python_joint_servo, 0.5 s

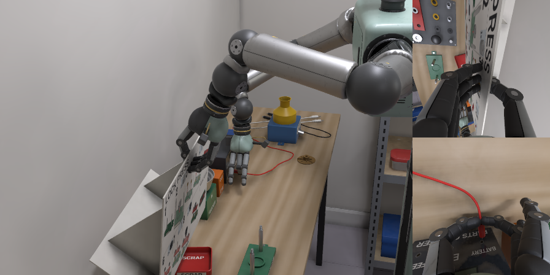R joints 50 39 -72 92 -73 -22 51, 476 -157 35, -2 18 -98, 16 97 18, 0, tips 0 -10 129, 23 78 145, 0 7 131, -23 78 145. L joints 138 73 -125 111 -74 4 -61, 550 420 399, 41 -5 -91, 90 -11 41, 0, tips 0 10 145, 23 -6 146, 0 -6 146, -23 -6 146. Torso joints 848. Base. Camera 336 1607 1056, 13 -89 -44, -99 -13 -4
right.servo_j([0.879, 0.676, -1.265, 1.597, -1.282, -0.384, 0.898])
right.gripper.move(0.000)
right.move_thumb(0.000, -0.010, 0.129)
right.move_index(0.023, 0.078, 0.145)
right.move_middle(0.000, 0.007, 0.131)
right.move_ring(-0.023, 0.078, 0.145)
left.servo_j([2.410, 1.277, -2.187, 1.929, -1.296, 0.076, -1.058])
left.gripper.move(0.000)
left.move_thumb(0.000, 0.010, 0.145)
left.move_index(0.023, -0.006, 0.146)
left.move_middle(0.000, -0.006, 0.146)
left.move_ring(-0.023, -0.006, 0.146)
torso.move(0.848)
base.move(0.000, 0.000, 0.000)

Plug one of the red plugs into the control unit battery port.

right.servo_j([0.883, 0.680, -1.260, 1.593, -1.287, -0.379, 0.900])
right.move_thumb(0.000, -0.004, 0.125)
right.move_index(0.023, 0.077, 0.146)
right.move_middle(0.000, -0.003, 0.125)
right.move_ring(-0.023, 0.077, 0.145)
left.servo_j([2.412, 1.281, -2.186, 1.933, -1.296, 0.073, -1.058])
left.move_thumb(0.000, -0.014, 0.131)
left.move_index(0.023, 0.005, 0.141)
left.move_middle(0.000, 0.006, 0.140)
left.move_ring(-0.023, 0.006, 0.140)
